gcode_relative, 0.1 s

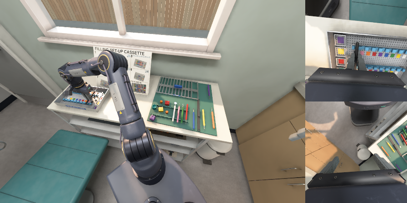R 413 -167 309, 0 0 -100, 0 100 0, 110. L -26 708 49, 0 0 -100, -65 76 0, 9. Base. Head 52 52. Camera 18 61 621, 39 49 -78, 78 -62 0

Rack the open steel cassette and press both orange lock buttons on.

T2 G91 G1 X0.1 Y0.5 Z-0.6 A0.0 B0.0 C0.0 S6.3
